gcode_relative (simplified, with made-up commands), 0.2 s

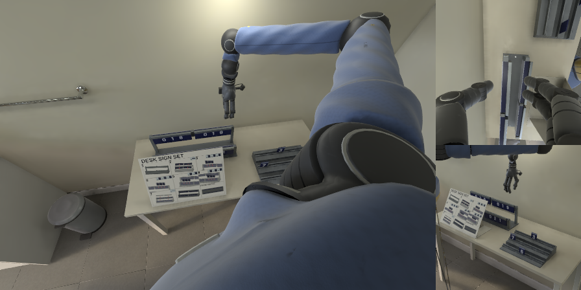R 639 -581 318, 2 1 -100, -86 52 -1, 60, tips 0 -42 177, 15 41 178, -15 41 178. Base. Head -41 52. Camera 112 -59 955, 46 -40 -79, -65 -76 0

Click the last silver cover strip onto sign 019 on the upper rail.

G91 G1 X-7.0 Y-7.4 Z10.1 A0.1 B0.4 C-0.5 S60.3
